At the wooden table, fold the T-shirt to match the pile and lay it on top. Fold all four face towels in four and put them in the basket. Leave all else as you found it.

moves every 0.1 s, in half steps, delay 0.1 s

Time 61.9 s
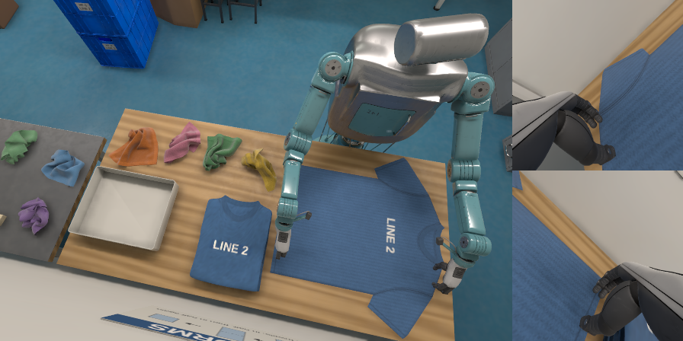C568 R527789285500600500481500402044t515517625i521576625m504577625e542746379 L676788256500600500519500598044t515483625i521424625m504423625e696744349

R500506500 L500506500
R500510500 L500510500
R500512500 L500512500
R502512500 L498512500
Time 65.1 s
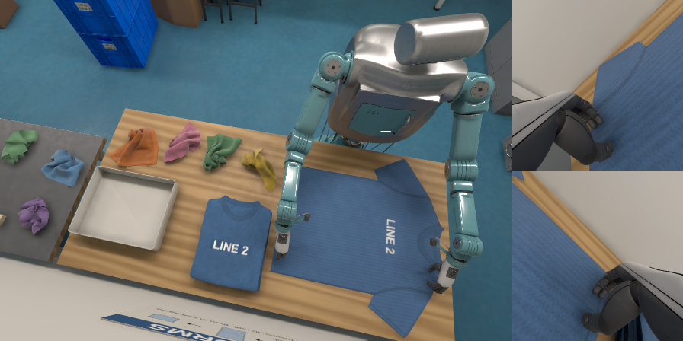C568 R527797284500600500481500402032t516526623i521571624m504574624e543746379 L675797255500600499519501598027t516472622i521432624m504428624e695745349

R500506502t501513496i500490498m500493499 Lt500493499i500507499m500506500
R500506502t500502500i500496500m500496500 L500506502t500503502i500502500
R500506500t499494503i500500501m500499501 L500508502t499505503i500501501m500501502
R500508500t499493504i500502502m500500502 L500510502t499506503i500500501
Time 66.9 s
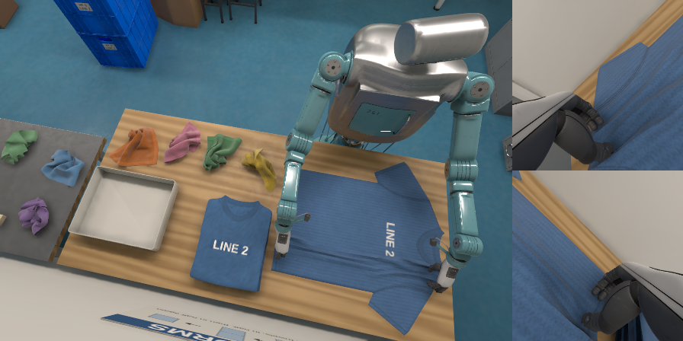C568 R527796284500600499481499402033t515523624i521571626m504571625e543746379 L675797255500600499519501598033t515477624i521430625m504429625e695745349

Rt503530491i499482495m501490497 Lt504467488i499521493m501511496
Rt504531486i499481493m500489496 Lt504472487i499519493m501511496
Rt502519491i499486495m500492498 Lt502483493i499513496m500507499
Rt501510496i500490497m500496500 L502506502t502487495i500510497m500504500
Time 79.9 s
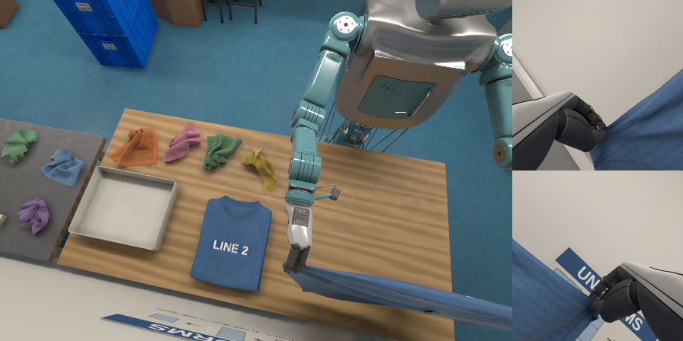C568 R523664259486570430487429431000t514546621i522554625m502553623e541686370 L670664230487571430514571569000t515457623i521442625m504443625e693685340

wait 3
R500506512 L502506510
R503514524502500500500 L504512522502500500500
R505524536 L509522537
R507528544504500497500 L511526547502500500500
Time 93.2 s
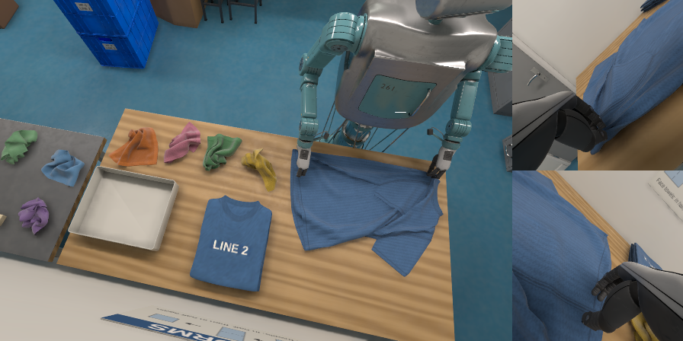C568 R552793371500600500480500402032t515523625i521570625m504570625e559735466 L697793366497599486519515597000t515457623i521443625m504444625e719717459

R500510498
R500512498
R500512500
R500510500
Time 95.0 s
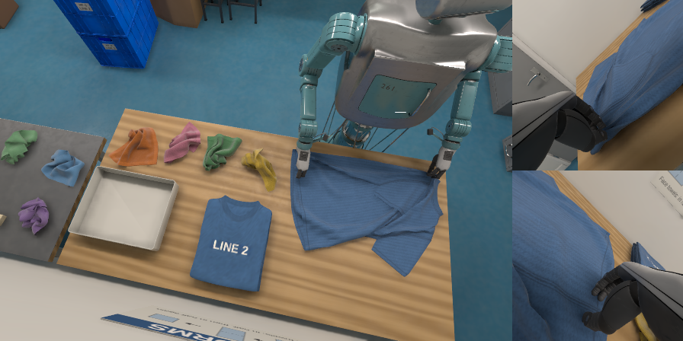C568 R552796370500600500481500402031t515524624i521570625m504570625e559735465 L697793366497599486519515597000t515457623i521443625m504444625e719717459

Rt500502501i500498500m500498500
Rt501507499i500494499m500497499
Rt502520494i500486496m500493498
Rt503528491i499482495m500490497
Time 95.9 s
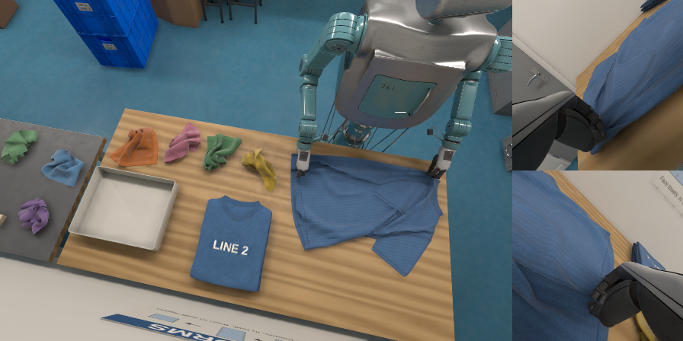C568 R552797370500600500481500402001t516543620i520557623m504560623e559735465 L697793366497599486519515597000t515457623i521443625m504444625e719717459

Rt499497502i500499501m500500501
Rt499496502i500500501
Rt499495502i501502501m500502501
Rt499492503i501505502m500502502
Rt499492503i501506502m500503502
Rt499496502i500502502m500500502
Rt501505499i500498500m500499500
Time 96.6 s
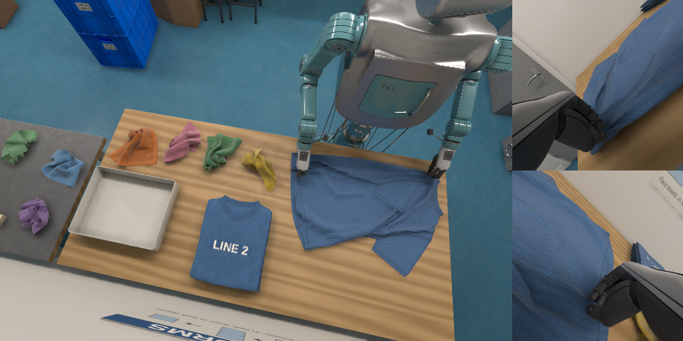C568 R552797370500600500481500402008t515536624i521558625m504560625e559735465 L697793366497599485519515597000t515457623i521443625m504444625e719717459

R498506502t502515495i499491497m500495498
Rt502519493i499488495m500494497
R500504502t502518493i499488495m500494498
Rt503522490i499485494m500493497
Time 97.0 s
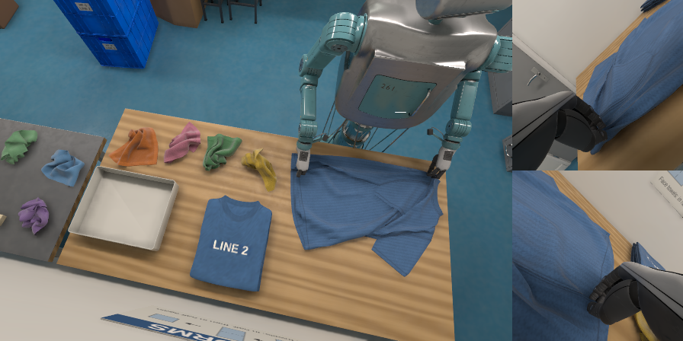C568 R552797370500600500481500402001t516541623i520556624m504558624e559735465 L697793366497599486519515597000t515457623i521443625m504444625e719717459

Rt504529485i499481491m501491496
R498504502t505533481i500477489m501489495
Rt505534480i498477488m501488494
hold
Ri498476487m500488494
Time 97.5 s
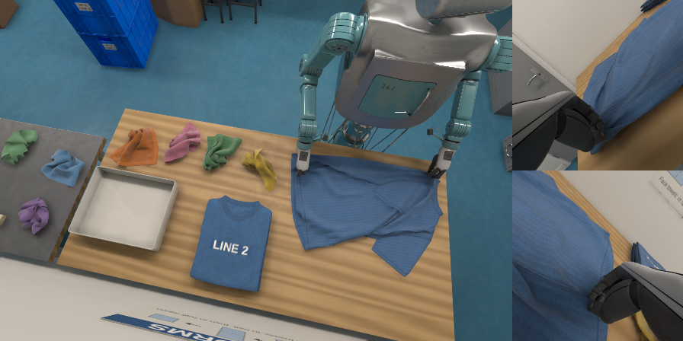C568 R552797370500600500481500402000t516542622i522556624m505557624e559735465 L697793366497599486519515597000t515457623i521443625m504444625e719717459

R500506502
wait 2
R498494502
R498488502
R499476504
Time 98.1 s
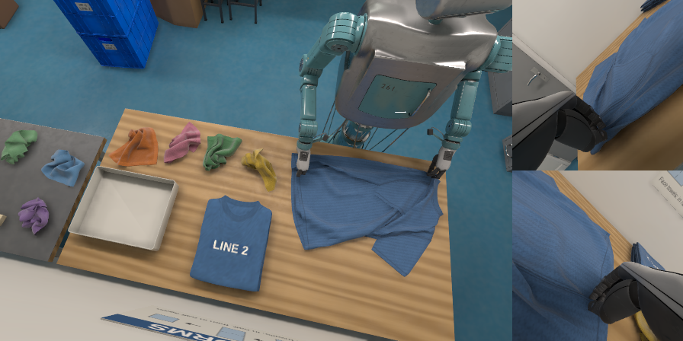C568 R552796370500600500481500402000t515543622i521556624m504557624e559735465 L697793366497599486519515597000t515457623i521443625m504444625e719717459

R499466506
R499462506
R501462506
R500464508
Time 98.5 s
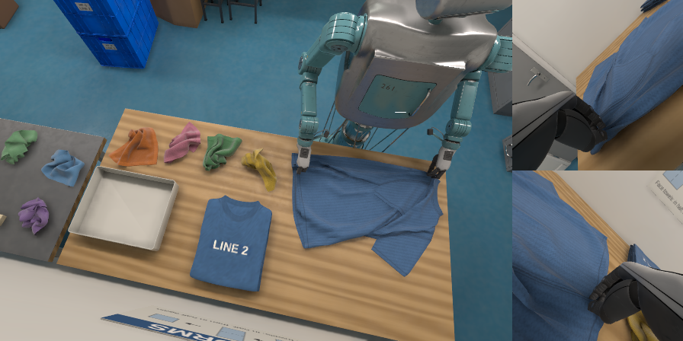C568 R552790371500600500481500402000t515543622i521556624m504557624e558734467 L697793366497599486519515597000t515457623i521443625m504444625e719717459

R500464510m501488494
R498464513
R497464515502502502500
R497468515
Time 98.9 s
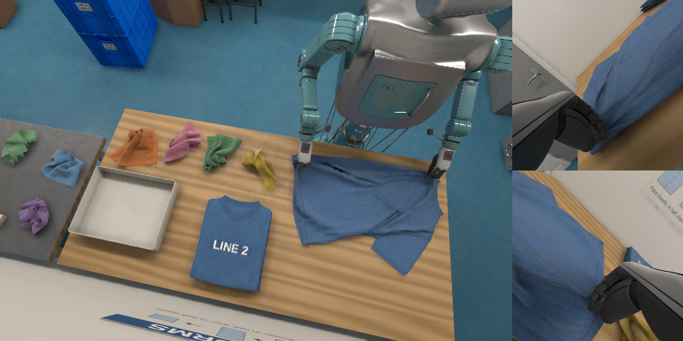C568 R552782373500600500481500402000t515543622i521556624m504557624e557733470 L697793366497599486519515597000t515457623i521443625m504444625e719717459

R498474513500500500500
R498480511
R498486509
hold
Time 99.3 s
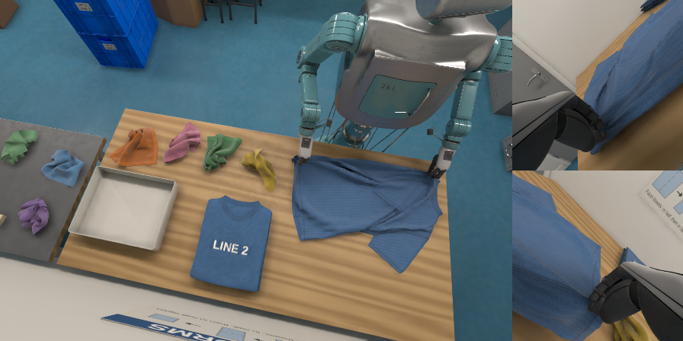C568 R551776376500600500481500402000t515543622i521556624m504557624e556731472 L697793366497599486519515597000t515457623i521443625m504444625e719717459

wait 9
Lt505468482i499524488m500511494
Lt502482492i499515494m500507497
Lt500503500i500501499m500498500
Lt500510501i501497500m500495500
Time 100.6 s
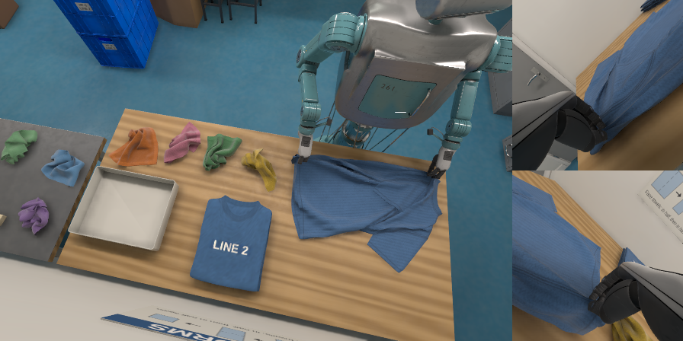C568 R551776377500600501481500402000t515543622i521556624m504557624e556731473 L697793366497599486519515597000t515457623i520443625m504444625e719717459

Lt500512501i501496500m500495500
Lt500511501i501495501
Lt500504501i500498501
Lt500500501
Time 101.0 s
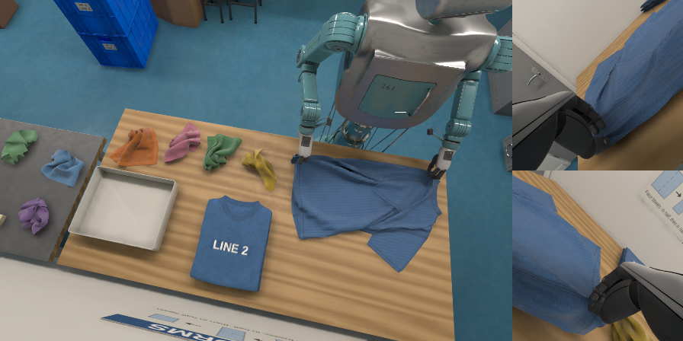C568 R551776377500600501481500402000t515543622i521556624m504557624e556731473 L697793366497599486519515597015t515469624i521439625m504439625e719717459

Lt500502500i500496500m500496500
hold
hold
Li500499500
Lt500504500i500497500m500496500
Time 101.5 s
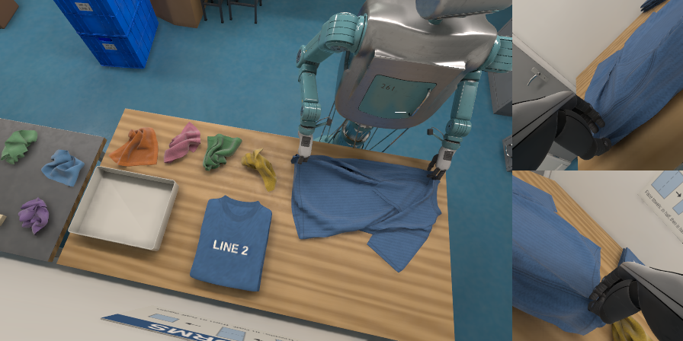C568 R551776377500600501481500402000t515543622i521556624m504557624e556731473 L697793366497599486519515597021t515471624i521435625m504435625e719717459

Li500497500
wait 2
Lt500502500i500498500m500498500
Lm500499500
hold
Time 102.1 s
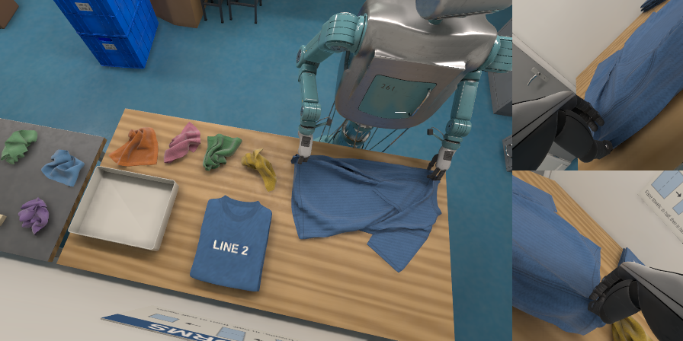C568 R551776377500600501481500402000t515543622i521556624m504557624e556731473 L697793366497599486519515597030t515475624i521431625m504430625e719717459

hold
hold
L500486500502500500500
L500472498
L497458496504500499500
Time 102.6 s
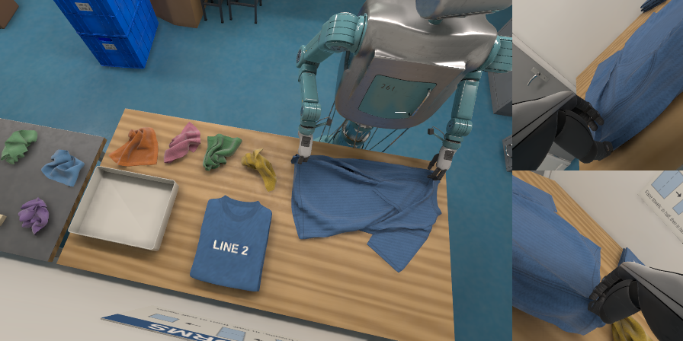C568 R551776377500600501481500402000t515543622i521556624m504557624e556731473 L697791366497599486519514597031t515476624i521430625m504430625e719717460

L495454493506500499500
L491458487508500498500
L488468480505500497500
L477476468505500497500
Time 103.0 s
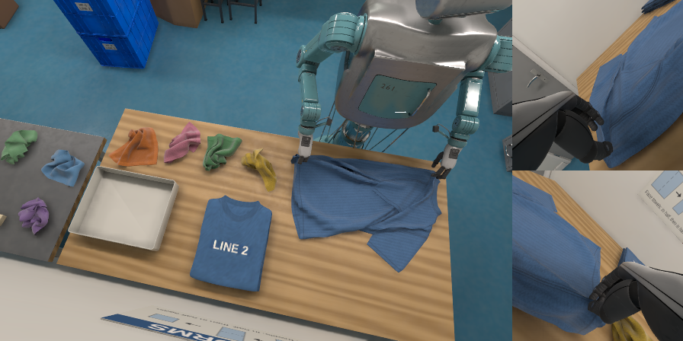C568 R551776377500600501481500402000t515543622i521556624m504557624e556731473 L696782364498600491519510598031t515476624i521430625m504430625e720716460

L464480454506500499500
L453482440
L447484429504500499500
L442486422506500499500
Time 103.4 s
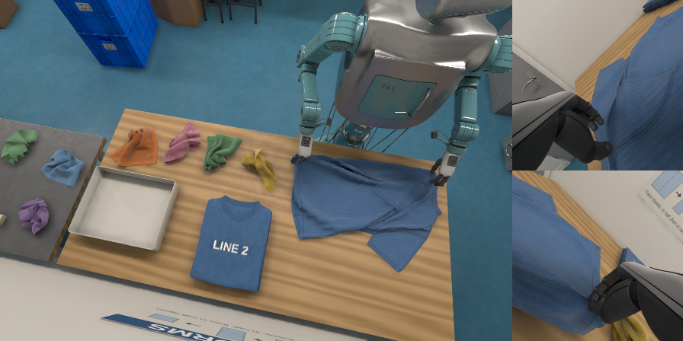C568 R551776377500600501481500402000t515543622i521556624m504557624e556731473 L688778354499600494519506598031t515476624i521430625m504430625e716725451

L437488417506500499500
L434488415504500499500e472542391
L435490417504500499500e474530391
L440494422504500499500e468522398
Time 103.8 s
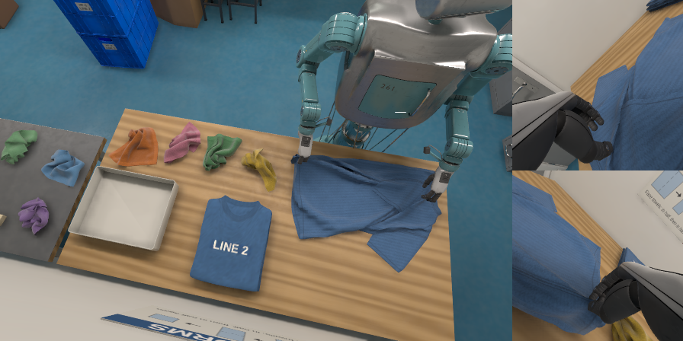C568 R551775377500600501481500402000t515543622i521556624m504557624e556731473 L674775336500600498519502598031t515476624i521430625m504430625e708737430

L439498427504500501500e474514401
L439500427e475506405
L438502423e477496405
L431504420e477488403
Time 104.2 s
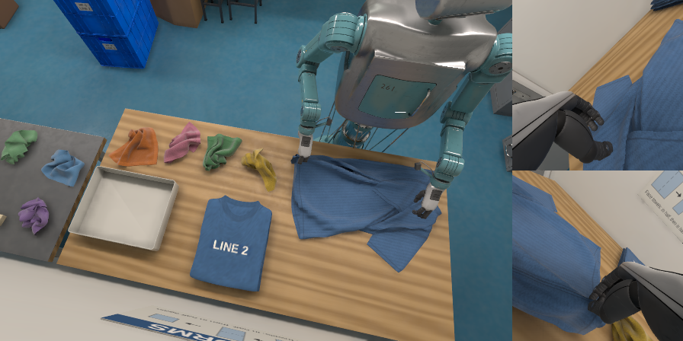C568 R551775377500600501481500402000t515543622i521556624m504557624e556731473 L661775320500600501519499598031t515476624i521430625m504430625e702740408

L431508418e472482401
L431510418e470474402
L432512422e473464403
L439514428e472460412
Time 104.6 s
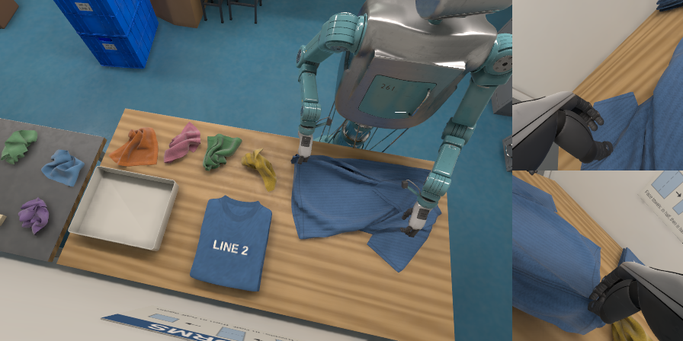C568 R551776377500600501481500402000t515543622i521556624m504557624e556731473 L647777303500600501519499598031t515476624i521430625m504430625e696736387

L447518439e464464430
L458520453
L469520467
L482528483
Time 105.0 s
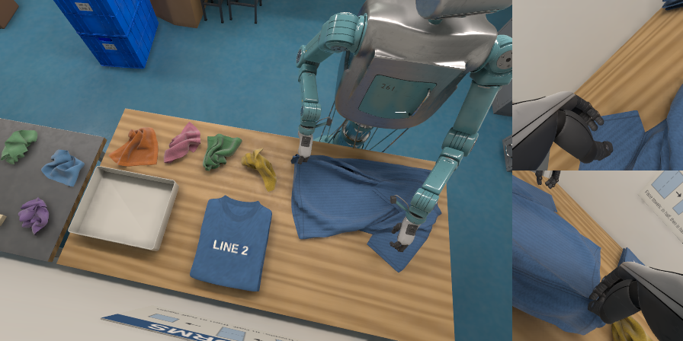C568 R551776377500600501481500402000t515543622i521556624m504557624e556731473 L637781291500600501519499598031t515476624i521430625m504430625e688729372

L493534493
L498540498
L500542500
L500536502
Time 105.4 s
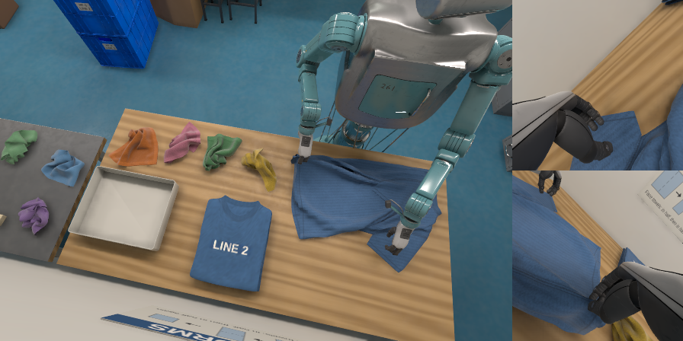C568 R551776377500600501481500402000t515543622i521556624m504557624e556731473 L635788289500600500519500598031t515476624i521430625m504430625e684727370

L500526502
L500514500
hold
hold
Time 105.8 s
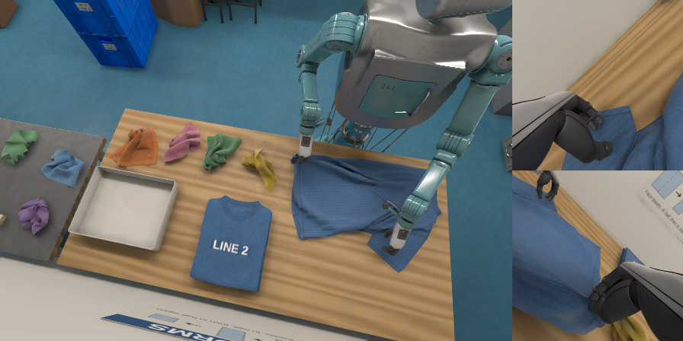C568 R551776377500600501481500402000t515543622i521556624m504557624e556731473 L635793289500600500519500598031t515476624i521430625m504430625e682727370

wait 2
L500504500
L500508500
L498510500
L500510500
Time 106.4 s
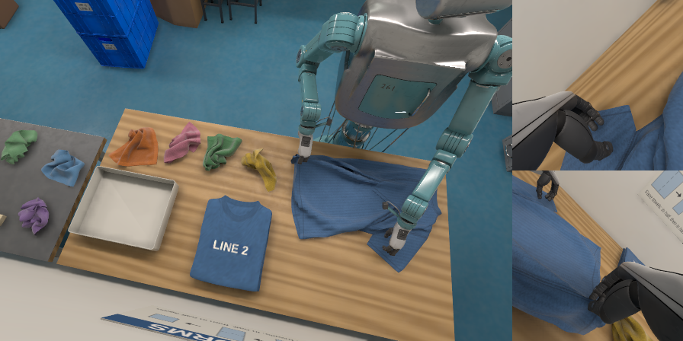C568 R551776377500600501481500402000t515543622i521556624m504557624e556731473 L635794289500600500519500598031t515476624i521430625m504430625e682727370

L500512500
L500512500
L500512500500502498500
L500510500
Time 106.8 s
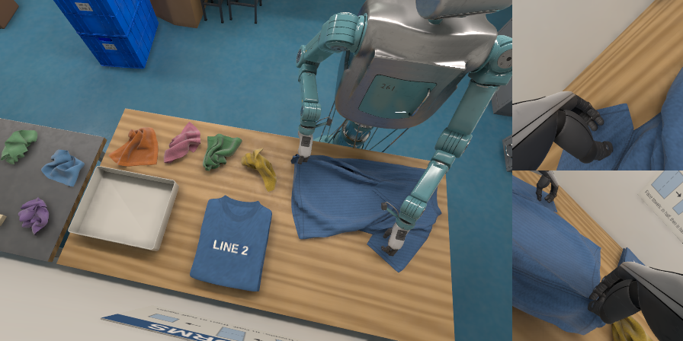C568 R551776377500600501481500402000t515543622i521556624m504557624e556731473 L635796289500600500519500598031t515476624i521430625m504430625e681727370

L500508502
L500500500
Li500499500
hold
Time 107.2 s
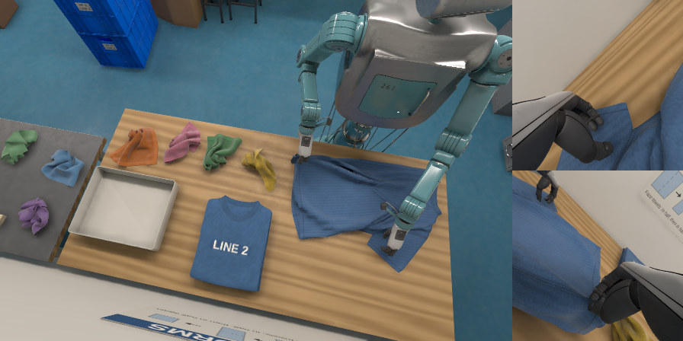C568 R551776377500600500481500402000t515543622i521556624m504557624e556731473 L635796289501600500520500598031t515476624i521430625m504430625e680727369

hold
Li500499500
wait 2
L500502502
L500504502
L500508502
L500510502i500499501
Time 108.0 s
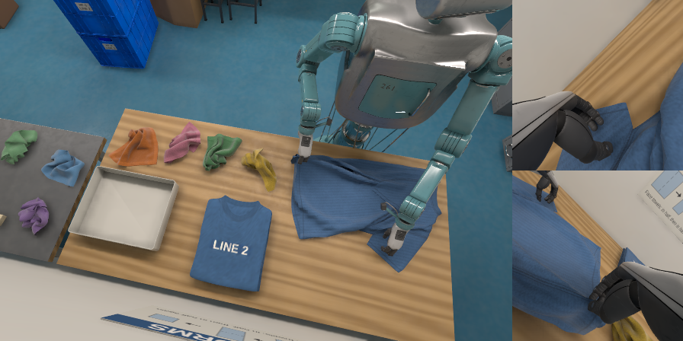C568 R551775377500600501481500402000t515543622i521556624m504557624e556731473 L635797289500600500520500598031t515476624i521430625m504430625e680727369

L500512502m501499501
hold
Lt501500501
hold
L501514504i500497500
Lm500498500
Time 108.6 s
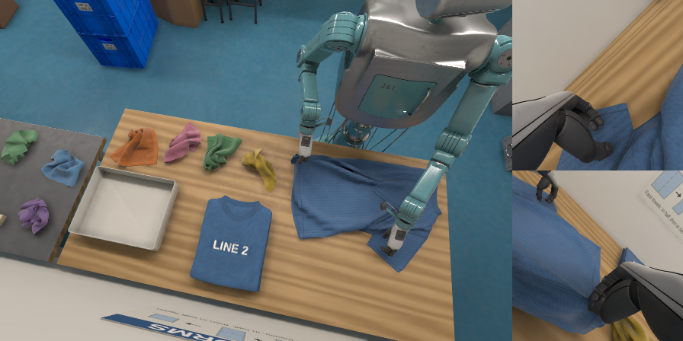C568 R551775377500600500481500402000t515543622i521556624m504557624e556731473 L635797289500600499520501598031t514477625i521431626m505430625e680726369

Lt502500500m499498500
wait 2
Lt503500500i500498501
Lm500499501
Rt505532481i499476488
R498500500t504526487i499480491m501490496 Lt503500500
R496498503t503520491i499485494m501493497
R497498507t502513495i500489496m500495498
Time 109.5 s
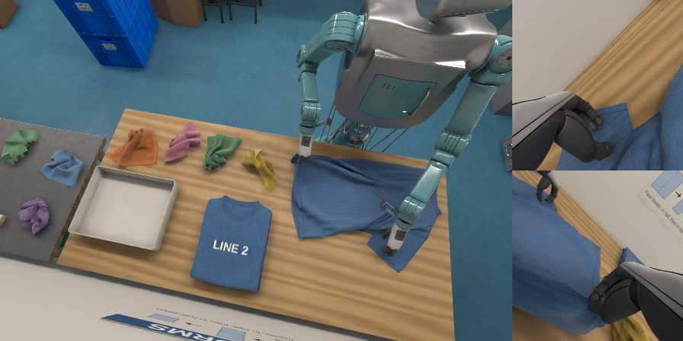C568 R551775377500600500481500402000t515543622i521556625m504557624e556731473 L635797289500600499520501598032t515477624i521430626m504430625e680726369

R496498509t501511497i500491497m500496499
R496498509t501508498i500493498m500497499 Li501497500
R494498509t501507498i499494498
R494498509t500506498m500497499 L503512504
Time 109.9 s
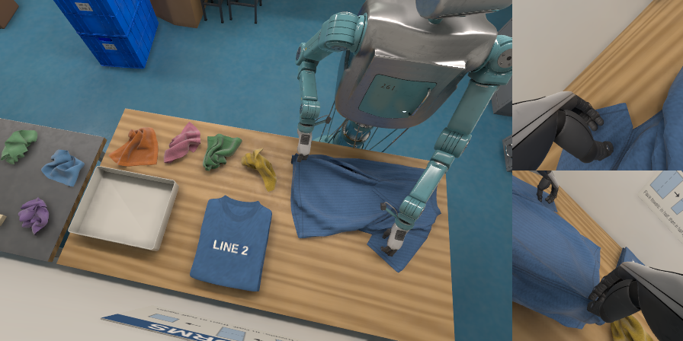C568 R551775379500600500481500402000t516542623i521556625m504557625e555729475 L635797289500600499520501598031t515477624i521430625m504430625e680726369

R493496507i500494498
R495496507t500505498
R496498509i500495498 L503514504
R496498509
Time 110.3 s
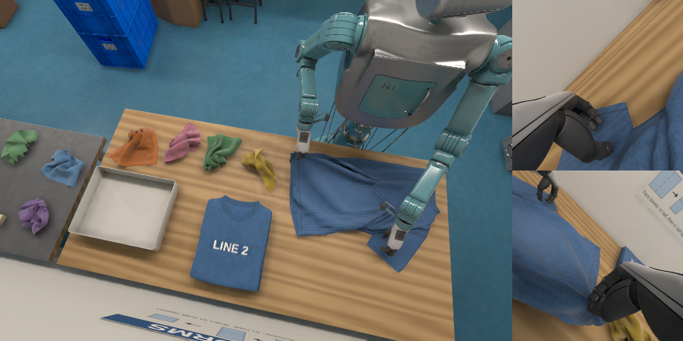C568 R549774381500600500481500402000t515541624i521556625m504557625e554728477 L635797289500600499520501598032t515476624i521429625m504430625e680726369

R494498509
R494498509t500505499 Li500499501m501499501
R494498509
R496496509
